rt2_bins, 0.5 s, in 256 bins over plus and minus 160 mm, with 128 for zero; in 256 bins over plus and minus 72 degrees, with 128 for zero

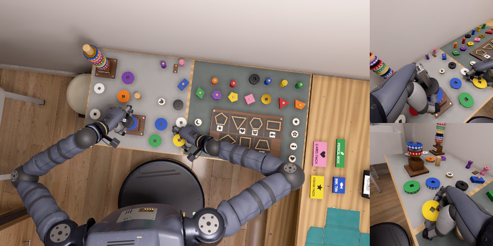R 358 -149 1, -23 44 -87, 89 46 0, 34, tips 16 13 110, 15 80 110, 6 43 74, -10 41 66, -21 39 59. L 446 35 167, -17 -34 -92, -90 43 1, 26, tips 16 -19 107, 16 -75 107, 6 -45 63, -10 -42 56, -22 -42 51. Base. Camera 333 -174 1458, 7 -1 -100, -9 -100 0

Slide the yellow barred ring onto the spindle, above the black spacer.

0 128 128 128 128 128 128 209 129 134 126 129 123 126 128 128 124 128 128 124 129 129 124 128 128 87 128 128 128 225 128 128 128 128 128 128 128 128 128 128 128 128 128 128 128 128 128 128
